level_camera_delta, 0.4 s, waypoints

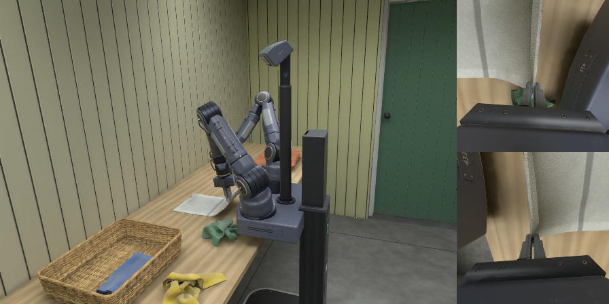R 46 697 1743, 16 98 -7, -91 18 38, 4. L -32 699 1564, 16 98 -7, 91 -17 -38, 5. Base. Camera 1612, -1 28 96, 100 5 0

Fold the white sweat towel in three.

R513509495500500498499 L513509495499500498498 B500500500
